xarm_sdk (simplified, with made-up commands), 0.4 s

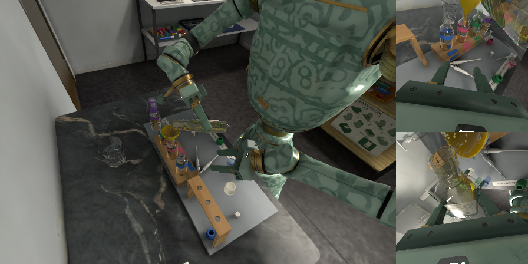R 414 36 194, -15 78 -60, -34 -61 -71, 72. L 394 97 83, 54 -66 -52, -77 -63 0, 56. Base. Camera 645 369 607, -35 -57 -74, -88 47 6
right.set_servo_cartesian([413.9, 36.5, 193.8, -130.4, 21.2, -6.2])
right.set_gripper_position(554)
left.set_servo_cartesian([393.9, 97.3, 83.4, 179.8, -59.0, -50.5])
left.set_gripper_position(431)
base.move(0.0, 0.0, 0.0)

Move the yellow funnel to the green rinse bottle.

right.set_servo_cartesian([413.1, 36.8, 185.8, -132.3, 17.3, -6.9])
right.set_gripper_position(480)
left.set_servo_cartesian([393.9, 97.3, 83.5, 179.8, -59.0, -50.6])
